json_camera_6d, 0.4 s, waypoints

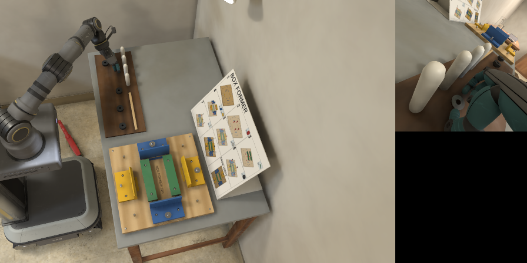R -371 -296 1681, 10 39 92, 45 81 -39, 19, tips 14 17 90, 14 62 91, 6 37 62. Base. Camera 1375, 9 -47 -88
{"arm": {"position": [-0.371, -0.296, 1.681], "rotation": [0.890, -0.446, 0.094, 0.445, 0.807, -0.387], "gripper": 0.019, "thumb": [0.014, 0.017, 0.090], "index": [0.014, 0.062, 0.091], "middle": [0.006, 0.037, 0.062]}, "base": [0.000, 0.000, 0.000]}

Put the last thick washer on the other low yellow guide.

{"arm": {"position": [-0.371, -0.294, 1.683], "rotation": [0.890, -0.446, 0.094, 0.445, 0.807, -0.387], "gripper": 0.017, "thumb": [0.014, 0.020, 0.090], "index": [0.014, 0.059, 0.091], "middle": [0.006, 0.037, 0.062]}, "base": [0.000, 0.000, 0.000]}
